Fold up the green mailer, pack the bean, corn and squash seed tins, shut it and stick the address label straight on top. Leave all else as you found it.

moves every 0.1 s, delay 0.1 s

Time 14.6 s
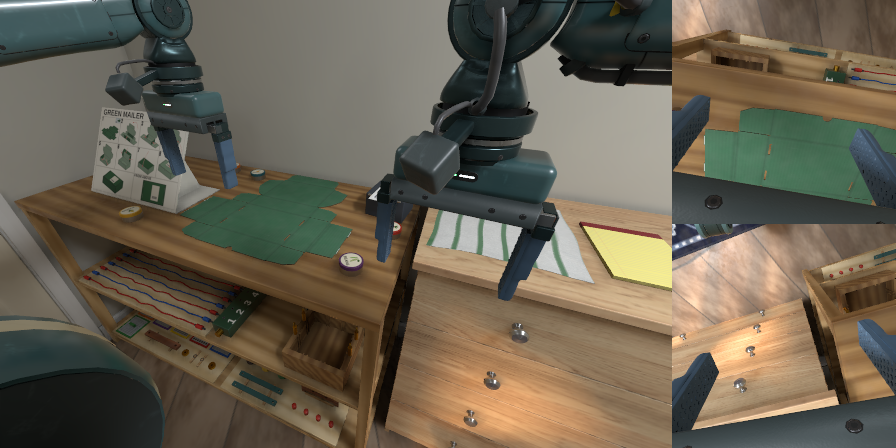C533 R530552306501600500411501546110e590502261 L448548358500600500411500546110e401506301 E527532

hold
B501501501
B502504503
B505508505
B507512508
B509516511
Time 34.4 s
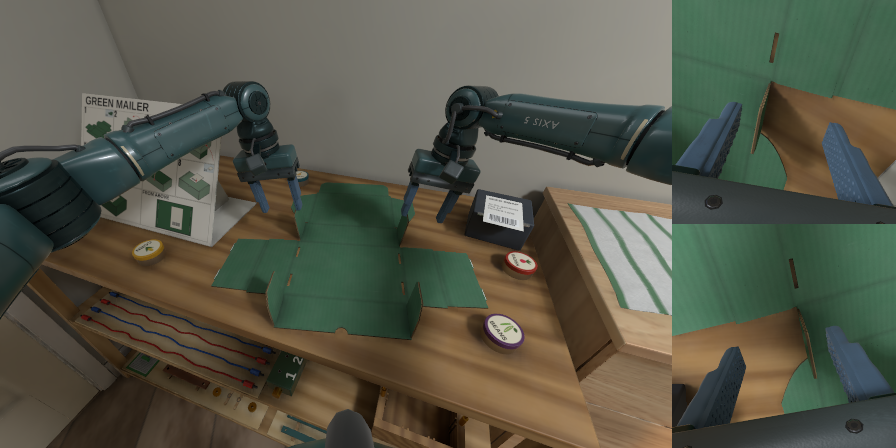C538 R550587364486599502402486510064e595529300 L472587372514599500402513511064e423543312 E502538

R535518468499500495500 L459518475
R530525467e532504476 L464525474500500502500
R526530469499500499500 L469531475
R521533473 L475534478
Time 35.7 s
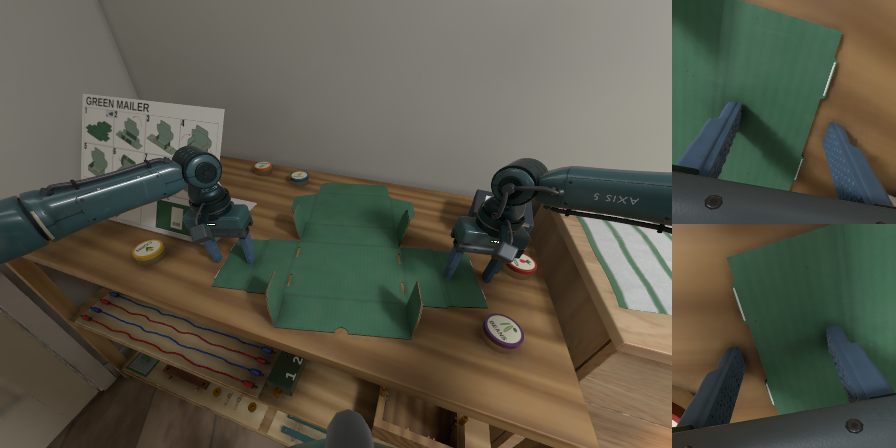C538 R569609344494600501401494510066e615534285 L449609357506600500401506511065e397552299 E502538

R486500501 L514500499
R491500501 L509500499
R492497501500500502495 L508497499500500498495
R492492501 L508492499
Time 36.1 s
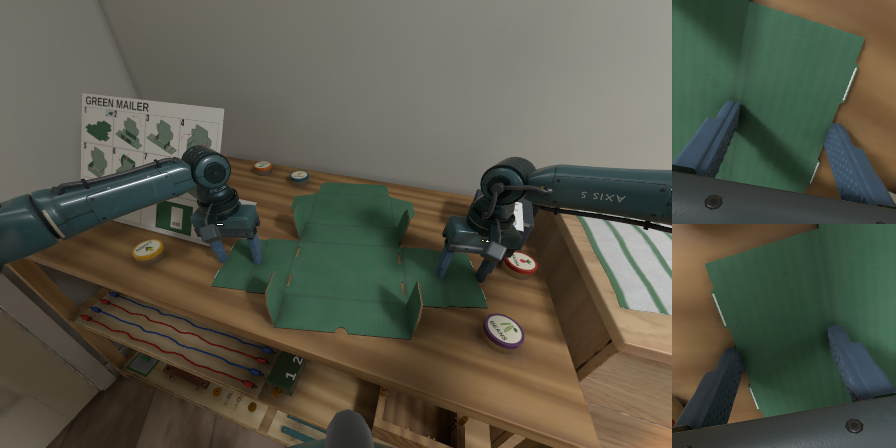C538 R565609344495600500401495510067e614534287 L452609356505600500401505510067e399552300 E502538

R491486501501500504492 L509486499500501497494
R489483501 L511483499500501496500
R486482501501499505488 L515483499499501495488
R480480502501499507500 L521481498499501493500e503491503
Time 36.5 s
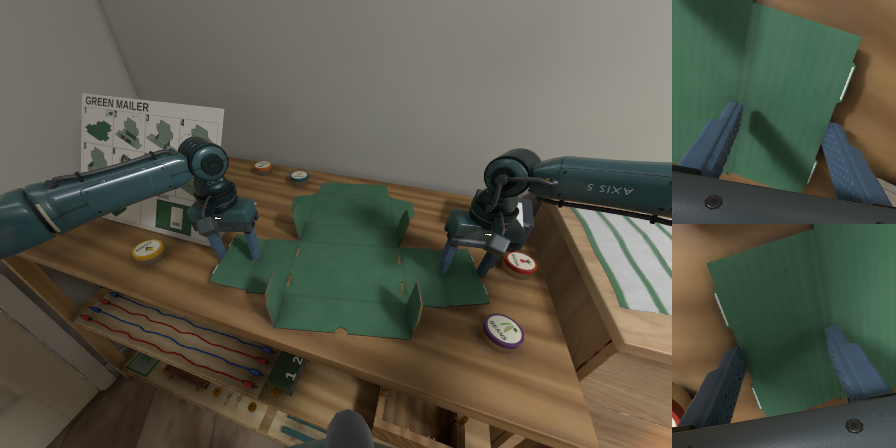C538 R565605344494600501401494511063e614533286 L452604356505600500401505510063e399550300 E502538

R470479503501499510489e496493502 L530480497499501489489e505494504
R463487503501499512500 L538488497499502487500e507501505
R459501504501499513500 L541502496498502488500
R463516504500499511500 L539516497498501490500
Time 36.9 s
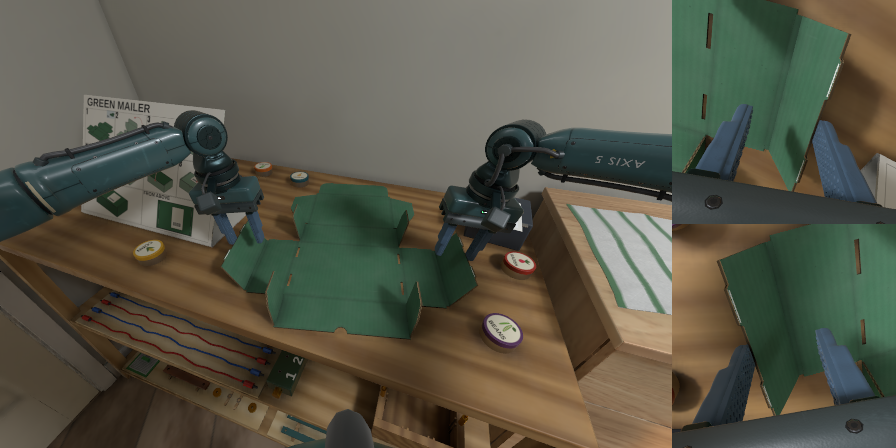C538 R557594346486599503402486511049e612529288 L460593356514599500401514510048e401546303 E502538

R471523503499500507517 L531523498498500493518
R493508501498500500500 L507508500498500500500
R517490498497500494500 L483489502499500506500
R536490496499500492500e511489488 L469479504501500507500
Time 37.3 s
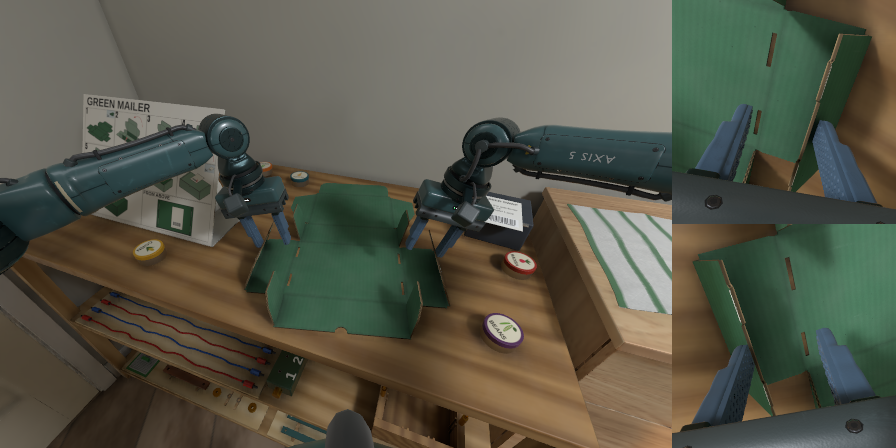C538 R546592346479598502403479510055e609529291 L471594354520598498403520510053e405548305 E502538

R542498496500500492500 L460494504501500508500
R529520498500500494500 L470521504501500507500
R511539500500500496500 L490540502500500505500
R490543502500500497500 L511543499
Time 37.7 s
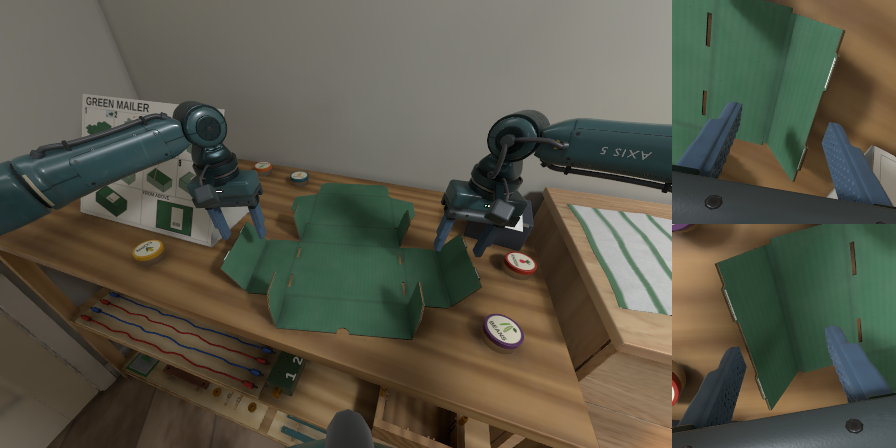C538 R560594344490600501401490511063e613528286 L457594356509600499401509510064e401546302 E502538

R475536503 L525536497
R470521503500500500500 L530522497
R472508503e481500514 L529508498e516500509
R482500502 L518500498e510498506
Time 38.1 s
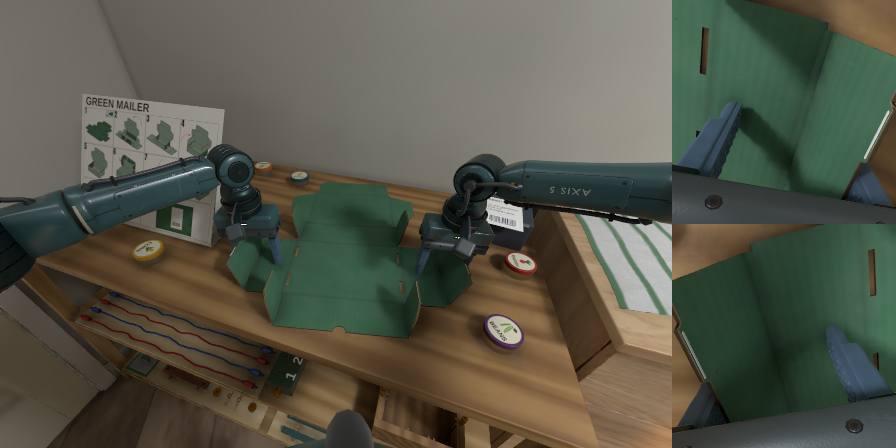C538 R552609345493600501401493510064e607534293 L465609355507600499401507511064e406553304 E502538

R492496501 L507496499e503497502
R492490500501500502500 L507491499e500497500
R492486500501500504500 L508486499500501497500
R491484500501499505500 L510484498500501495500
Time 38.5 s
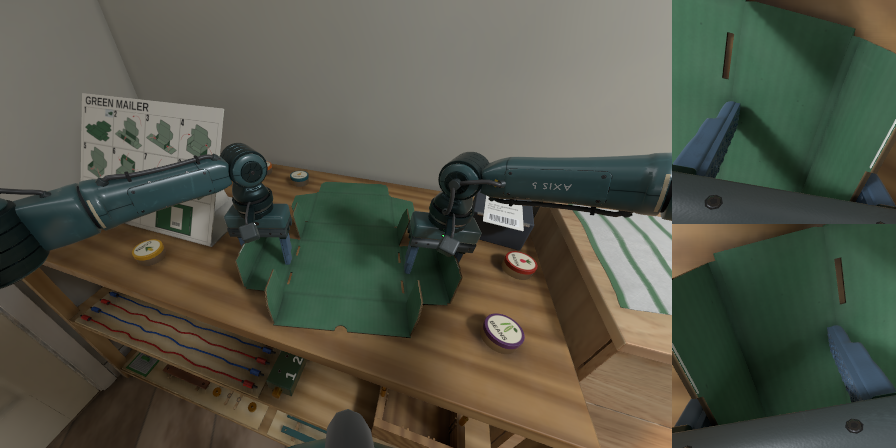C538 R549607346494600501401494511067e604532295 L468607355505600499401505510067e408551306 E502538

R489483501501499505507 L512483498500501495500
R484476501501500506500 L517477498500500493507
R478470502501500508500 L523471497499500491500
R470473502501499509500 L531474496499501491500
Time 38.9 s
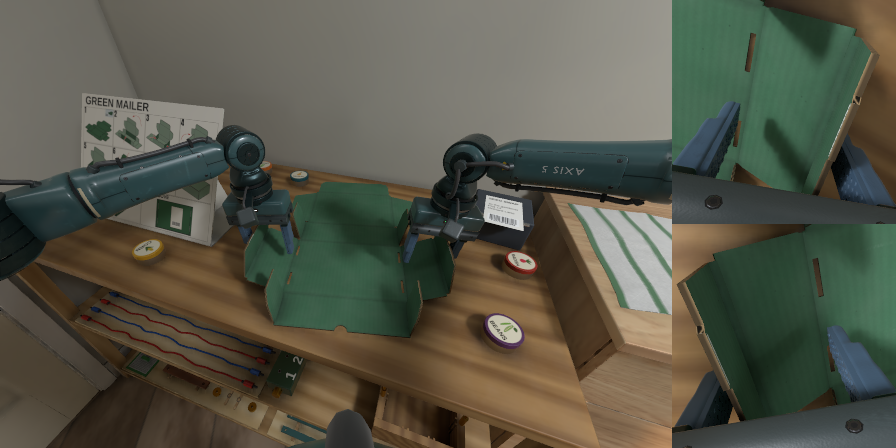C538 R546599346490599501401490511066e604530294 L471599354510600499401510510067e408548306 E502538

R468480503500499509500 L533481497499501492500
R480489502500500505510 L522490498
R493496501 L508496499500500497500
R498499500500500501491
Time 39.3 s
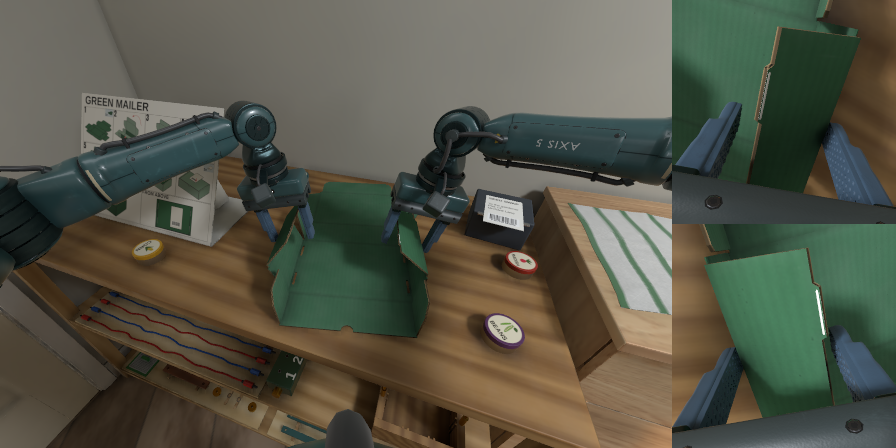C538 R535590347480598502403480510073e601528295 L482590353519598498402519510065e413546308 E502538

L500500500
hold
hold
hold
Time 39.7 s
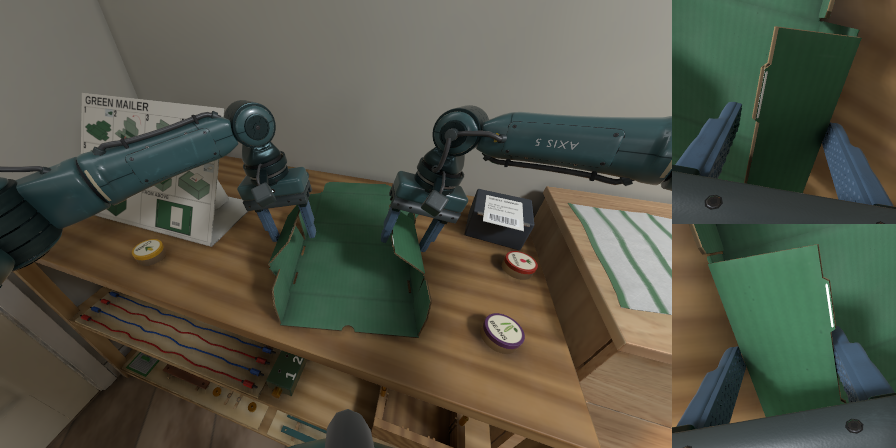C538 R534590347479598502403479510064e601528296 L483590353521598498403521510065e412547308 E502538

R519489499500500499500 L485483503
R537476499500500497500e518487484 L471465505e485481493
R536465499500500496500 L475458496499500499500
R522462500500500496536 L487463482498500498460
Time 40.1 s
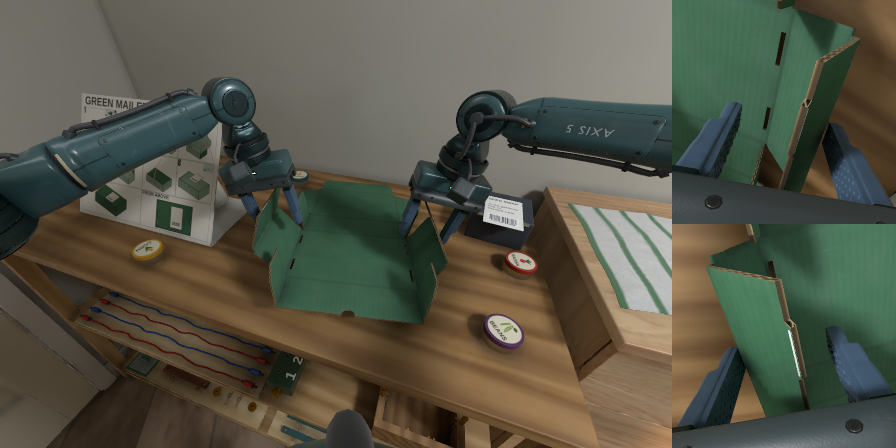C538 R544583347482598502402482510064e605526292 L475580354521598498403521510064e409543307 E502538

R495471501499500496500 L497480465497500498460
R469483501499500496500 L503496452497500497460
R454495501500500496500 L505505446496500496460
R451504501500500496500e461492519 L505506445496499496460e478504484
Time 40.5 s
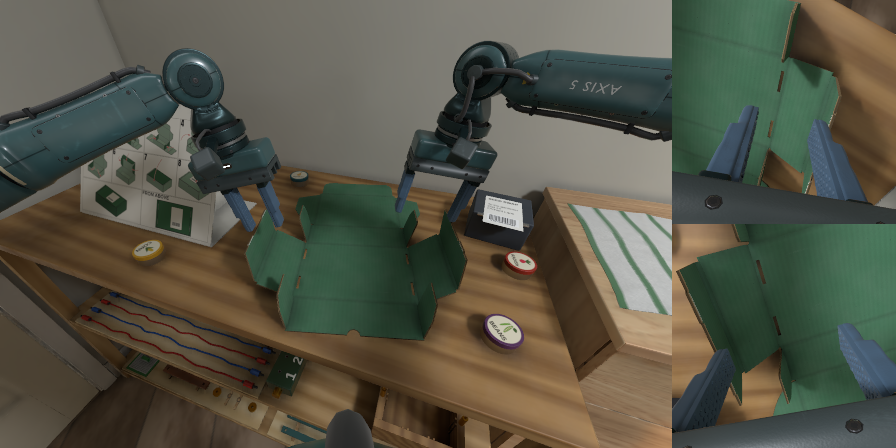C538 R539572347487599501401487511086e601520293 L474573337525597494404526509036e401541302 E502538

R451507501499500496500e458494518 L506507445496499497500
R452509501499500497500e457498517 L506512447496500496500
R460520501500500497500 L505528464495500496500
R470533501500500497500 L504543482495500496500
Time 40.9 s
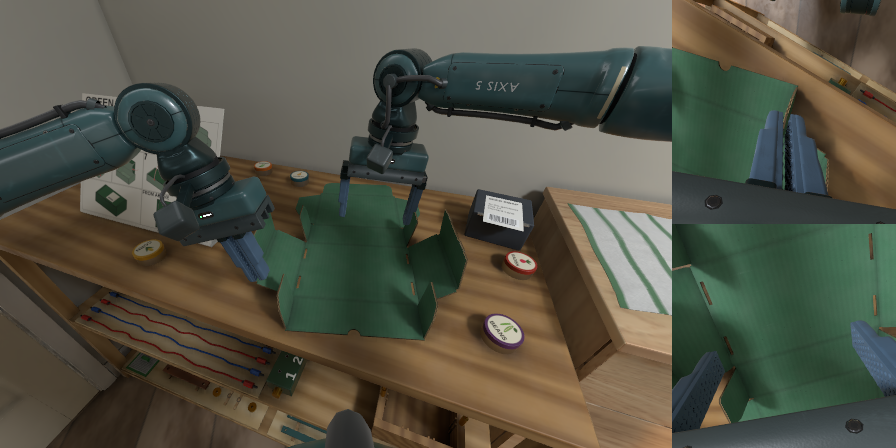C538 R517576348493600500401493511100e583517301 L476577314531595490405532507000e392543295 E502538

R485542502500500497500 L503552496496500496500
R496548501500500496500 L502551502496500496500
R501551500500500496500 L501531503
R501548500500500497500
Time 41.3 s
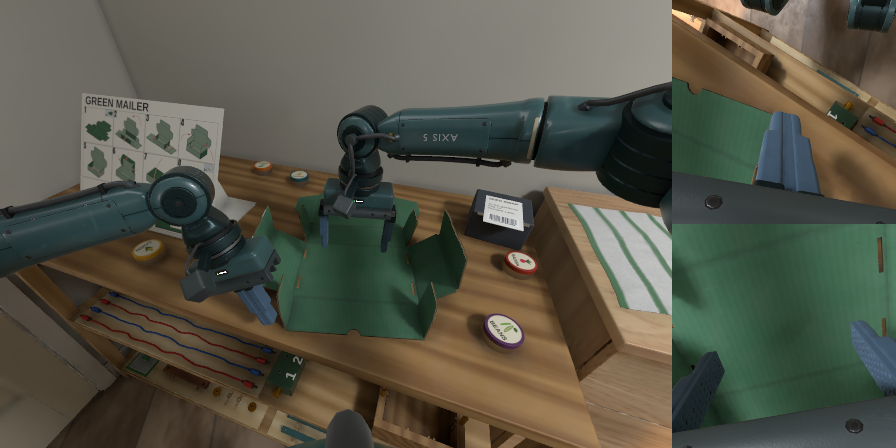C538 R512595348499600500401499511100e574524306 L477598312536592483407537505000e389554291 E502538

R501529500
L500500500
hold
hold
R500500500
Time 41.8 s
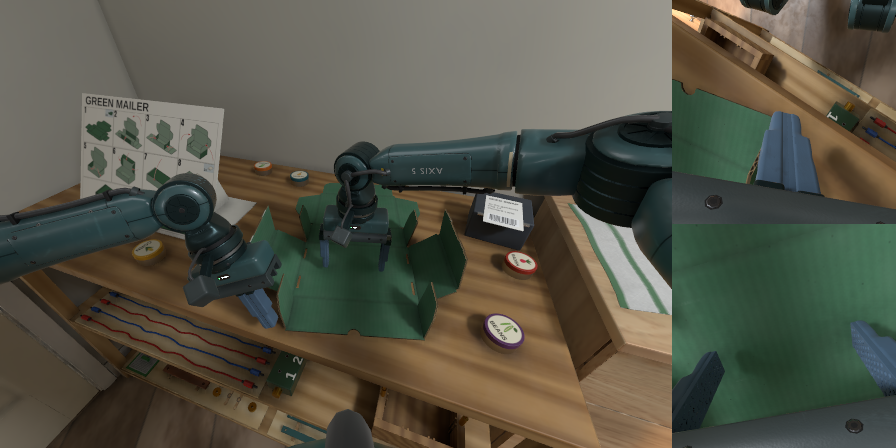C538 R512605348501600500401501511100e572531308 L477599312536592483407537505000e389555291 E502538

hold
R501503499500499500500 L501500500500499500500
R502508498 L503500500
R503512497500499500500 L505500500500499500500
R503513496500498500500 L506500500500498500500
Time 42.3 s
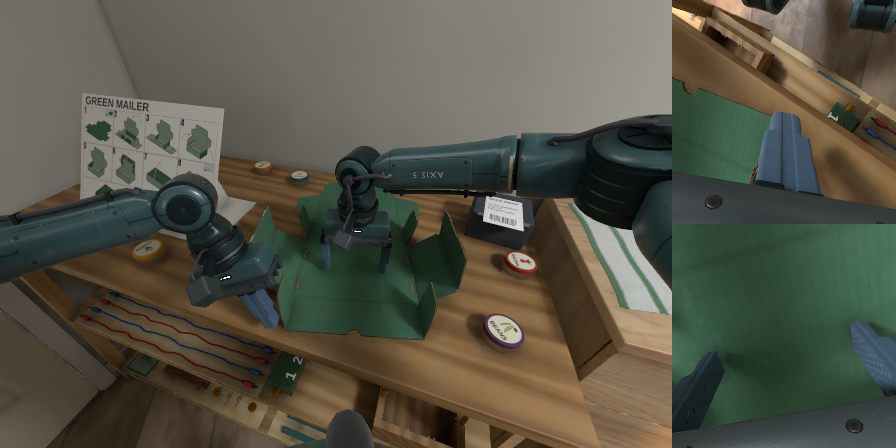C538 R513608348501600500400501510100e573532308 L478599312536592484407537504000e389555291 E502538

R502510497 L505500502
L503500505
L501496511501500500500
R501507498 L502486517503500500500
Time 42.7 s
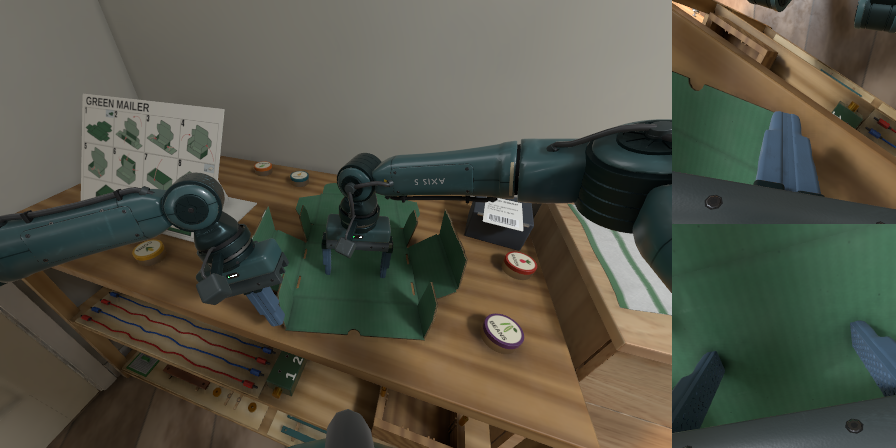C538 R513609347501600501400501508099e573533308 L480599314536592485407537502000e391555293 E502538

L503482523505500500500
L503484528507500499500e506489507
L503488531508500499500
L503494533508499500500
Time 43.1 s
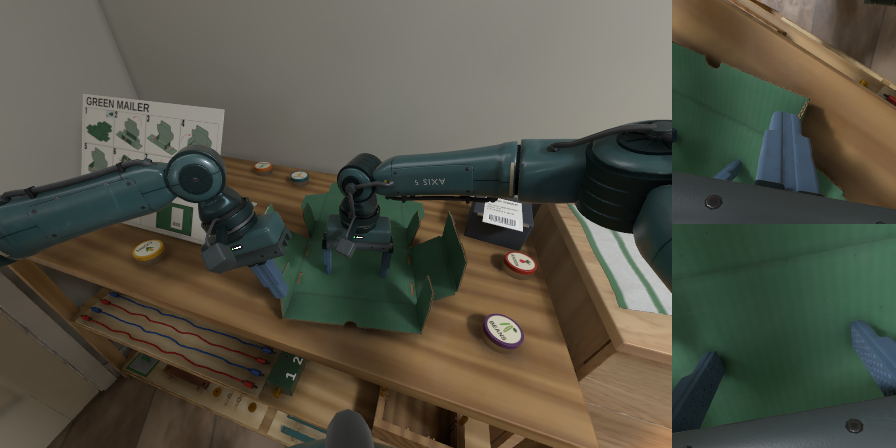C538 R513610347501600501400501508100e573533308 L481592323537592491408538506000e393552296 E502538

L504502534506499500500
L503509534504499500500
L502518533503499500500
L501527530502500501500
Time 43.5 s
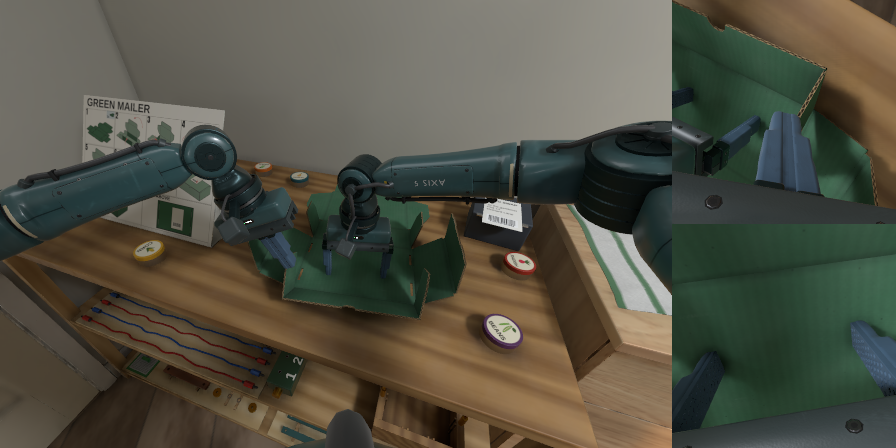C538 R513610348501600501400501508100e573533309 L483589337539592499408539508000e398551300 E502538

L499522511501500502500
L499497486503500501500
L497472482504500500500
L498471498504500500500
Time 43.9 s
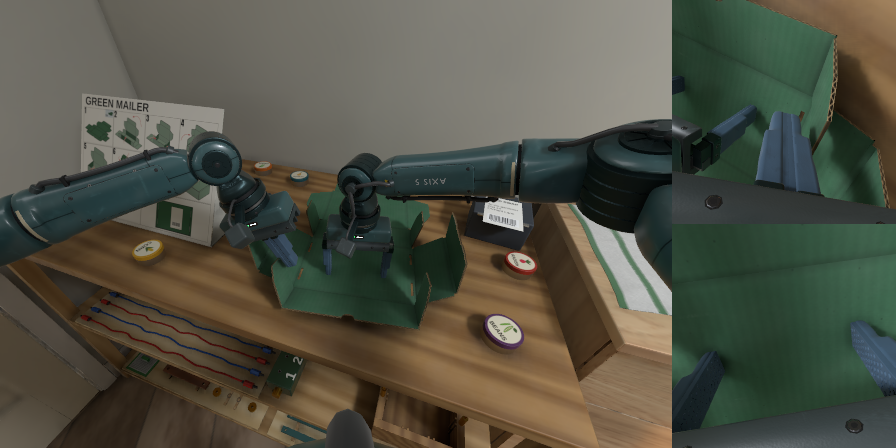C538 R513609347501600501400501508100e574533308 L483591337538593503408537510000e398552300 E502538

L501479520503500500500
L502488538503500500500e515491512
Re498500500 L503497547503500499500e521494514
L503499550504500499500
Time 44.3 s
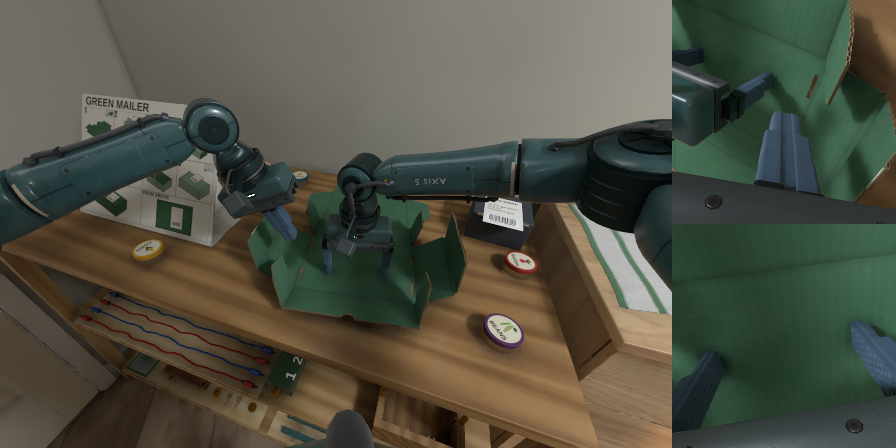C538 R513609347501600501400501508100e573533308 L483582348538592508408537512000e401547302 E502538

L503500551504500500500
L503501552504500500500
L503501550504500499500
L503501551504500499500
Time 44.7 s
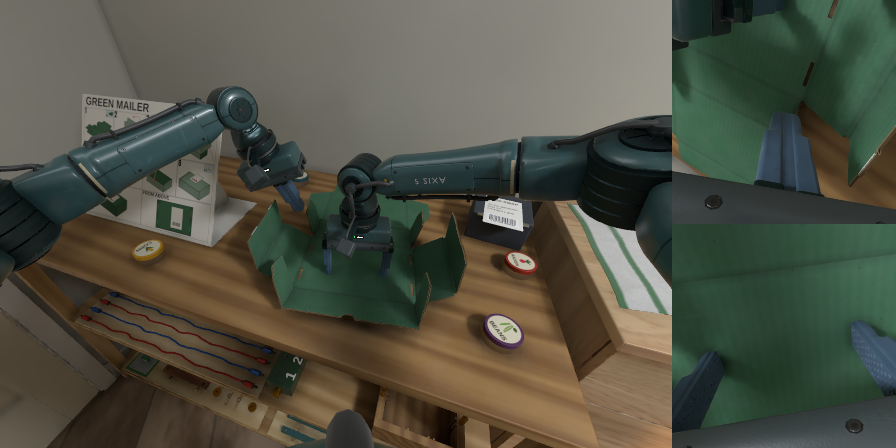C538 R513609347501600501400501508100e573532308 L485583370539591512408537514000e412547308 E502538

L503506549504500500500
L503516544505500500500
L501529531505499500500
L500542515504499500500e506515500
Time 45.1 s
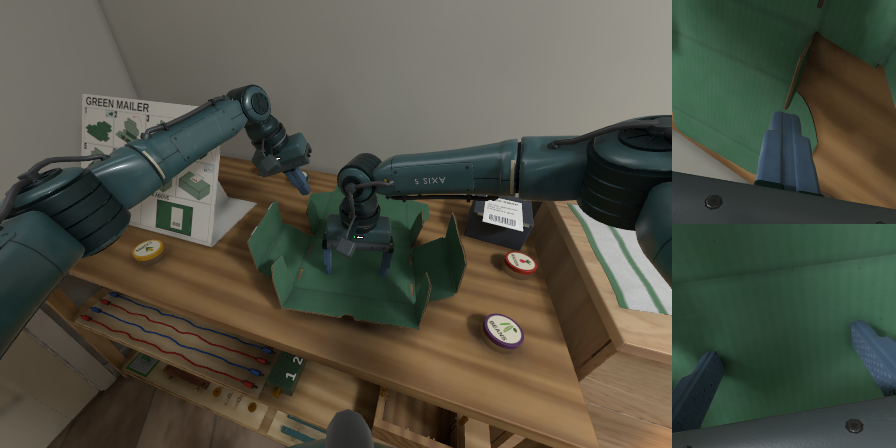C538 R513609347501600501400501508100e573532308 L486587390539590517408537516000e429547314 E502538

L500537504503500500500e496517497
L500520501e496511497
Le498501499
hold
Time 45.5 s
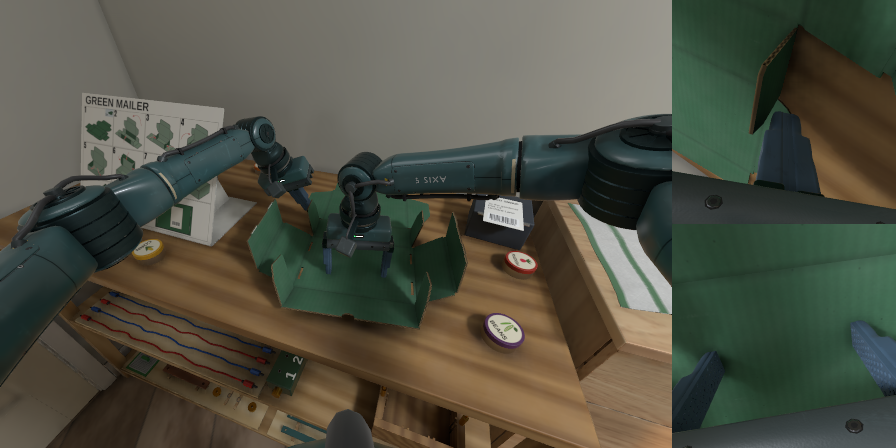C538 R513609347501600501400501508100e573531308 L487598392539590520408536517000e431552314 E502538

hold
hold
L499500495
L499499489501500500500
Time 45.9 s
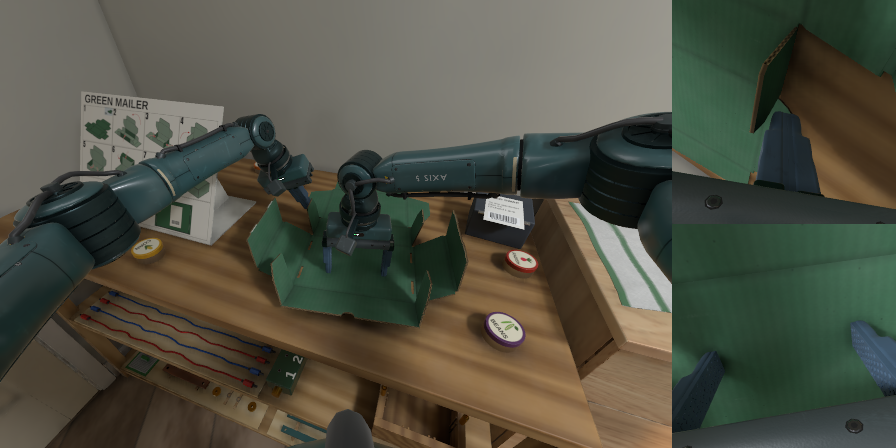C538 R513608347501600501400501508100e573531308 L487597392539590520408536517000e431551314 E502538

L499492485502500500500
L499484481503500500500
L499482477503500500500
L499485475503500500500
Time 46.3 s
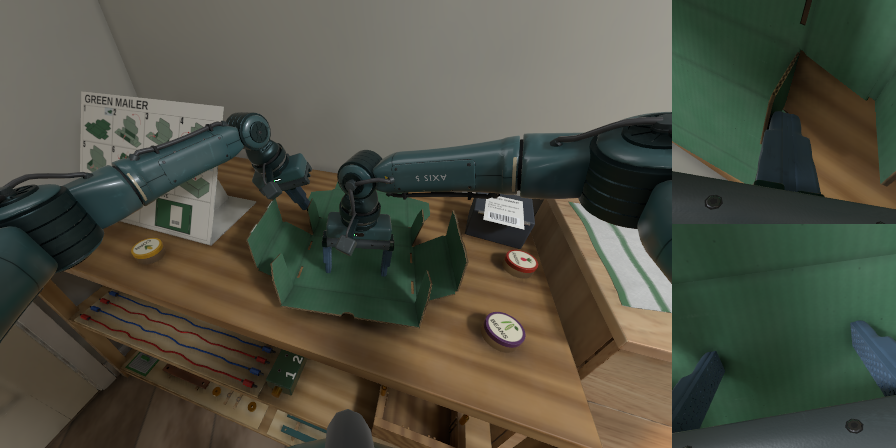C538 R513608347501600501400501508100e573531308 L486593384539589524408535518000e421550312 E502538

L499490474503500499500
L499496472503500499500
L499502471502500500500e479499489
L499505472502500500500e481500489
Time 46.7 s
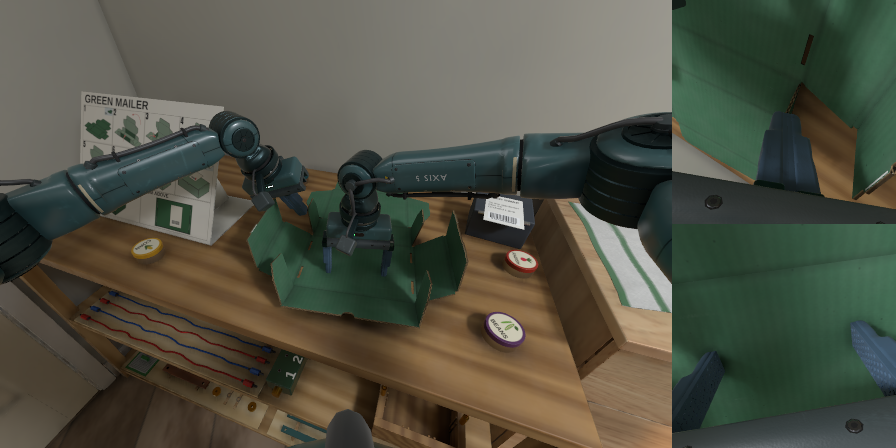C538 R513608347501600501400501508100e573531308 L486589371540587529409535520000e409550307 E502538

L499510474503500500500e481503488
R500504498499500500460 L499514476502500500500
R500487498499504500460 L500510486501500500500
R500467498499508500460
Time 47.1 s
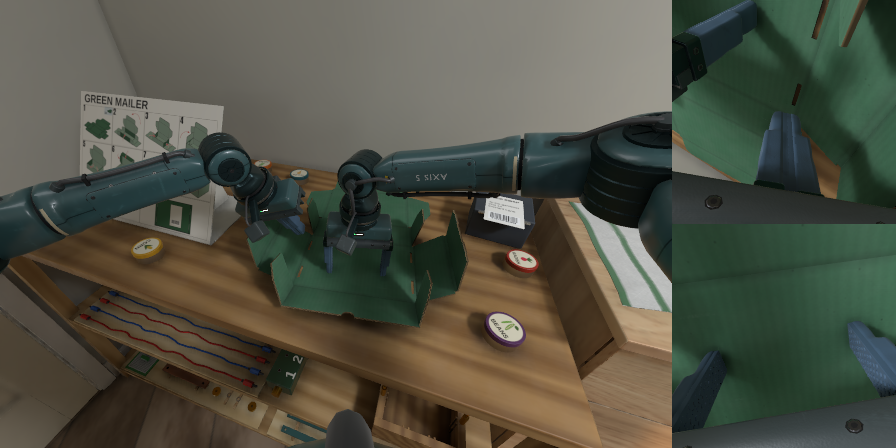C538 R513608347501600500400501509091e573531308 L485593360540586532409535521000e401550302 E502538

R501455499500512500466 L500500499
R503458498500515500500
R510463495500517501500
R518468490500517501500
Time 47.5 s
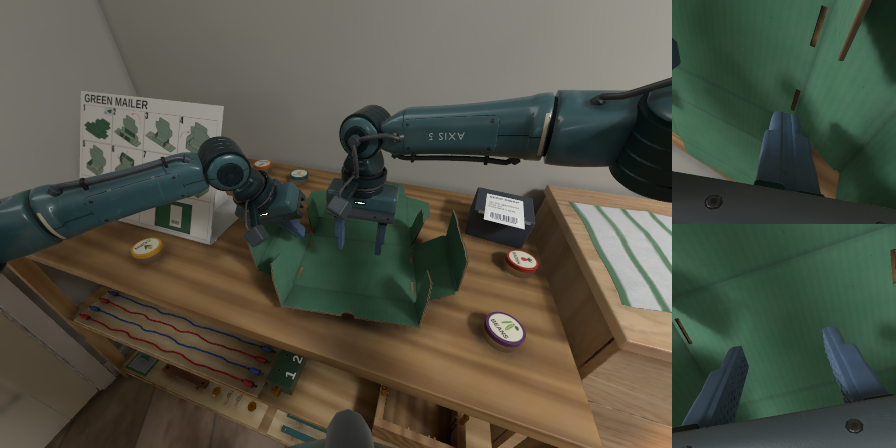C538 R514589346501600500404501529055e575523305 L485593360540586532409535521000e400551301 E502538

R528478484500517500500e528481485
R533490481500517500500e533486483
R536497480500518500500e536491481
R537499480499518500500e536495480
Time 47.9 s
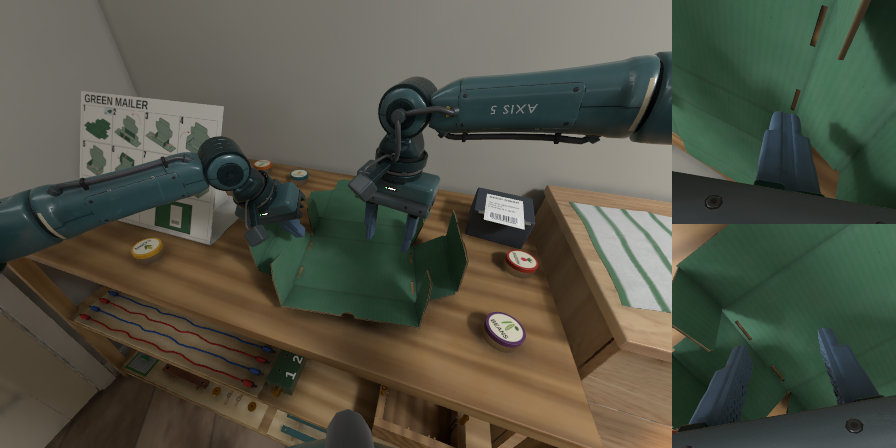C538 R527581339500600501415500553053e587515299 L485593360540586532409535521000e400551301 E502538

R537500480499517500500e535497478
R534500482500518500500e532498478
R521500488500525500500e518497485
R506500496499532500500e504495494
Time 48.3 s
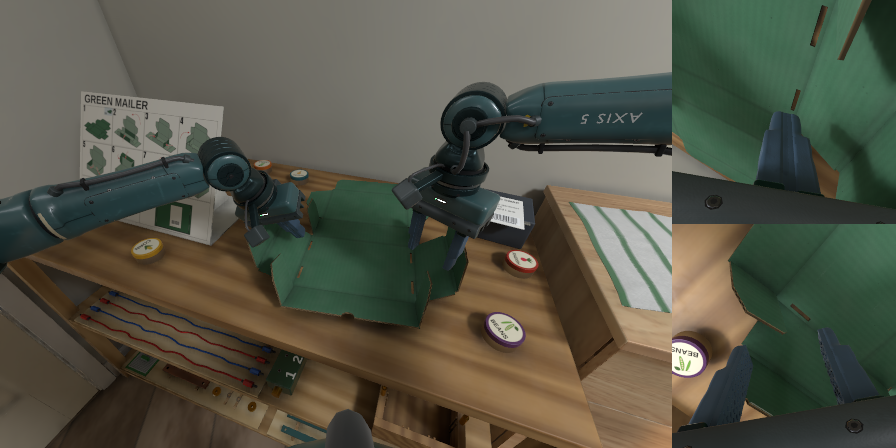C538 R542581330499600501434499576053e603514289 L485593360540586532409535521000e400551301 E502538

R500501500499536500500e497494499
R500500501499536500500
R500500500499536500500
R499500500500533500500
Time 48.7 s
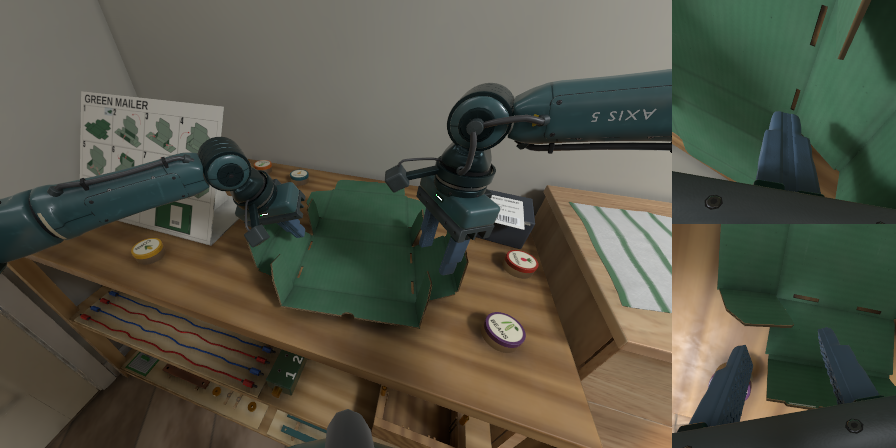C538 R543581330500600500483500599053e603511287 L485593360540586532409535521000e400551301 E502538

R500500500500520500500
R500500500500507500500
hold
hold
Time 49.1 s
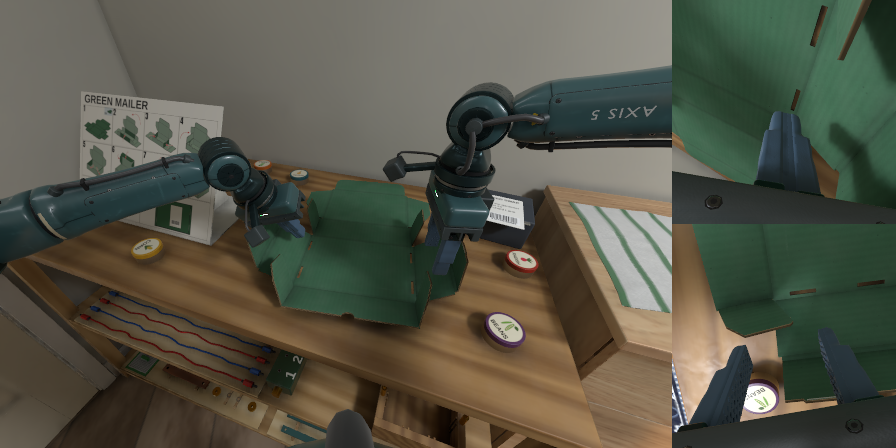C538 R542581330500600501508499600053e603510287 L485593360540586532409535521000e400551301 E502538

R488496510500484500500e487498508 L498487499499502499500
R475493519500469499540 L496474497
R469495521499464499540 L492471492499502499500
R469499520499464500540 L490476486498503498500
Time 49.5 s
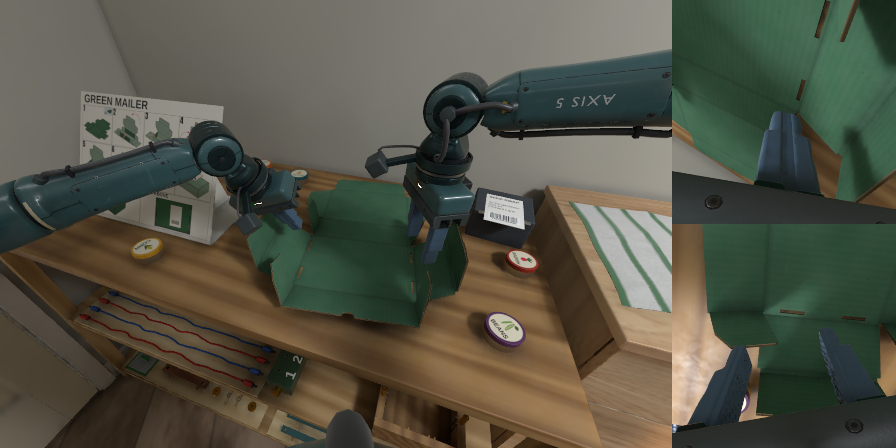C538 R535579335501600500478500598059e597510291 L484586359541586530409536523000e400549301 E502538

R470506520500464500537 L487485480498503498500
R470511519500464500500 L485493475499503499500
R471515518500465499500e468514517 L484498473499502499500
R473519517500464499500e470515514 L484500472498502499500
